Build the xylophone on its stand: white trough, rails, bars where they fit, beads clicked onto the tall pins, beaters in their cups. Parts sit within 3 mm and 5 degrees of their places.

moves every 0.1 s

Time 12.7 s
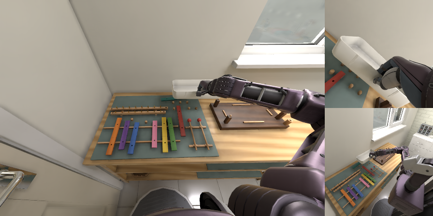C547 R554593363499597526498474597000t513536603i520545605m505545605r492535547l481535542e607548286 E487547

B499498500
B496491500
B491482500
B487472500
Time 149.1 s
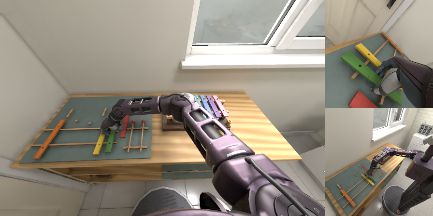C547 R436630326500600500401500490029t513519605i520560606m505560605r492534556l482533550e523570318 E487547

R503501499
hold
hold
Rt500505500i500494500m500495500
hold
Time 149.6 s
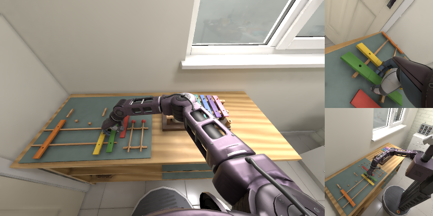C547 R437630325500600500401500490025t513520605i520557606m505558605r492534556l482533550e524571318 E487547

Rt500505500i500494500m500495500
R499500499t500502499i500498499m500499499
Rt501508498i499496499m500498499r500500499l500500499
Rt501513496i499494498m500496498r500500497l501500498
R500500499t501515496i499493498m500494498
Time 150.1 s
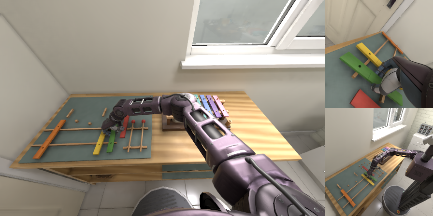C547 R437630325500600500401500490022t513522604i520556606m505557605r492534554l482533549e523571318 E487547

Ri499492498l501500498
Rr500500498l501500498
Rr500500498
R500498499r500500498l500500498
R500493499
R500485499r500500498l500500498
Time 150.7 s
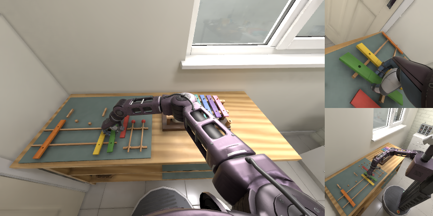C547 R437629325500600500401500490021t512522604i520556606m506557605r492533551l482533546e524570318 E487547

R503478500e504483505
R508474502
R522472506t502514497r500501498l500501499
R535472510500501500500
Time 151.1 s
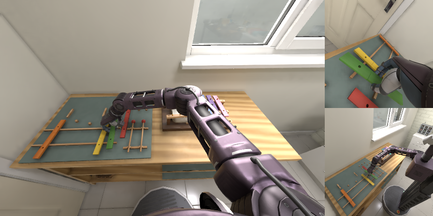C547 R441620327500600500401500490021t512522604i520556606m506557605r492533549l482533544e528564320 E487547

R546474513
R551476514
R553478515500501499500e551488500
R553480515r500501499l500501499e549489497
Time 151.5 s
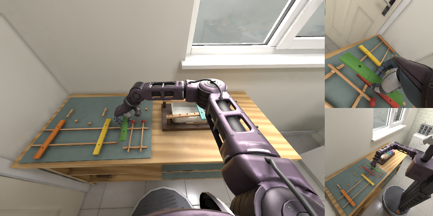C547 R459611332499600501400500491021t513522605i520556606m506557605r492534548l482534544e547559322 E487547

R553482515e548488494
R553484515499501500500
R554484516
R554485516r499501500
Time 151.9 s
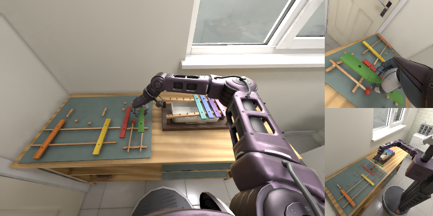C547 R480603339499600500400499493021t513522605i520556606m506557605r492535547l482535543e565555319 E487547

R554486515500501499500
R554487515
R554488515
R554489516500501499500e530494483
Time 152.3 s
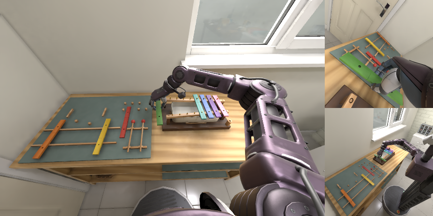C547 R502598345499600500400499494021t513522605i520556606m506557605r491536547l482535543e580555313 E487547

R554491516e528495482
R555491516e525495483
R555494515500501500500e522498484
R555496516
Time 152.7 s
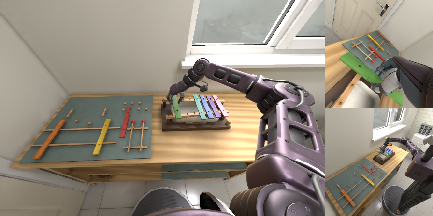C547 R523595351500600500400500495021t513522605i520556606m506557605r491536547l482535543e590553306 E487547

R552500515
R546504513499501499500
R536508510
R527512507500501499500
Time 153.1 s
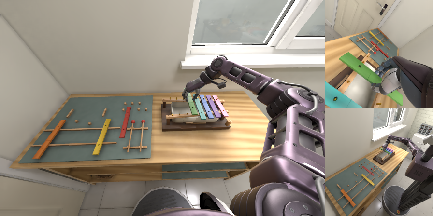C547 R542597357499600500400499496021t513522605i520556606m506557605r491536547l482535543e594554302 E487547

R515513504
R507510502
R501506500
hold
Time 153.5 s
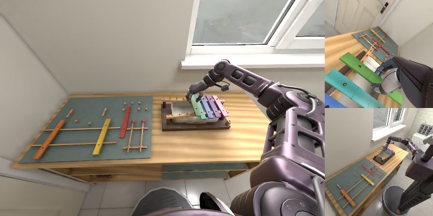C547 R546601358500600500400500497021t513522605i520556606m506557605r491536547l482535543e595556301 E487547

hold
hold
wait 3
R498502498502501499500
R498504498504502499500
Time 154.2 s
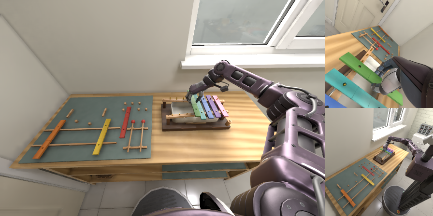C547 R546602358501600501400501497021t513522605i520556606m506557605r491536547l482535543e595556301 E487547

R498508498505502498500
R499509498504502498500
R498509498503501499500
R499507499
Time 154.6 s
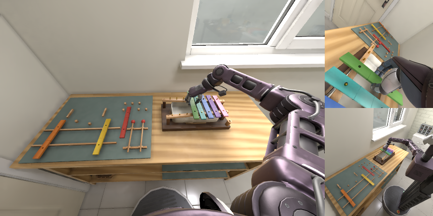C547 R546605358503600506400503500021t513522605i520556606m506557605r491536547l482535543e597557299 E487547

R499504499
hold
R499500499
Rt503514496m499494498
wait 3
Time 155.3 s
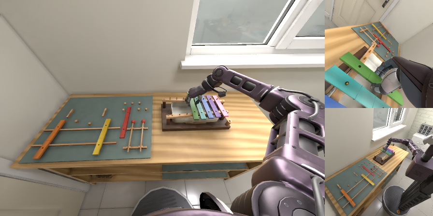C547 R546606358502600507400502499021t513522605i520556606m505557605r491536547l482535543e597558299 E487547

R499501499499500500500
R499503500498500500500
R499505500497500500500
R499506500496500499500
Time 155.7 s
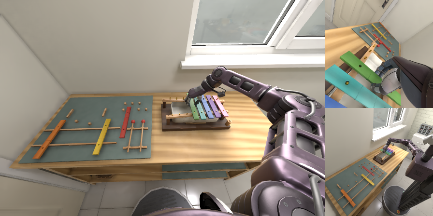C547 R546608358502600504400502499021t513522605i520556606m505557605r491536547l482535543e596558300 E487547

R499506499496500499500
R499504499497501500500
R499502499
hold
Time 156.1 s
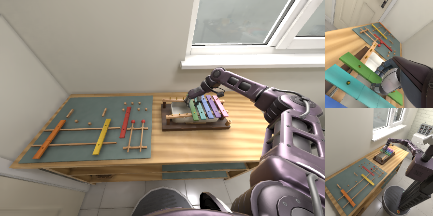C547 R546609358502600500400502500021t513522605i520556606m505557605r491536547l482535543e595559301 E487547

hold
R498500499t501507498i499496499m500497499
Rt500501500i500500501m500499500
R497500499t500498500i500502500m500502500
R497498500t500496500i500505500m500505500
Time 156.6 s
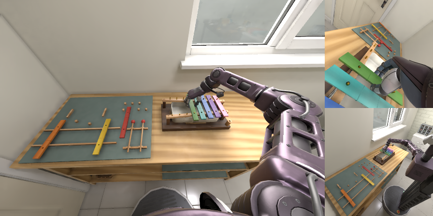C547 R545610358502600500400502500025t512519605i520557606m505557605r491536547l482535543e595559301 E487547

R497493500t500496500i500507499m500507500r500500501l500500501e499494502
R496486499t500497499i500505499m500504500r500499504l500499503
R487483495i500502500r500499503
R475484492500499500500t501500500r500499505l501498504
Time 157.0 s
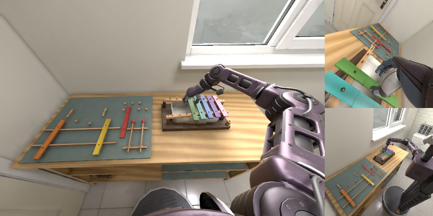C547 R542605357503600500400503500034t512516604i520562605m505563605r491535551l481534546e594557302 E487547

R460487488r500499504l500500503
R449491486t500501500r500499504
R443496483r500500502l500500501
R442499483l501500501e481497515
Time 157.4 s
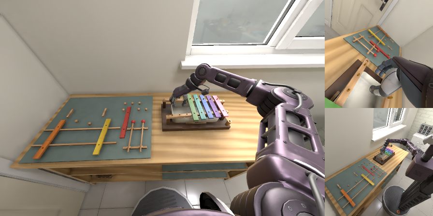C547 R523602352503600500400503499033t513517604i520562606m505562605r491534555l481534548e590556306 E487547

R443501483500499501500r500500501e477497517
R442502483e475497517
R443504483l500499501
R443504483
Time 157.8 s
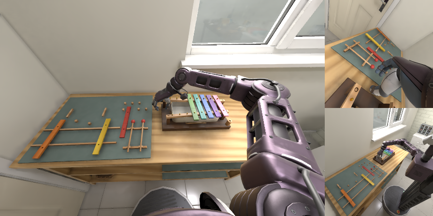C547 R501603346502600500400502498033t513517604i520562606m505562605r491534556l482533549e580554313 E487547

R443505483
R442506483500499501500
R442506483e460500514
R443506483e455500513
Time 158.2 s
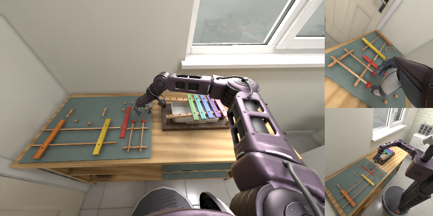C547 R478606340502600499400502497033t513517604i520562606m505562605r491534556l482533550e565556319 E487547

R443507483501500501500e455501510
R443509483e454504507
R443509483e449502505
R443509483501499501500
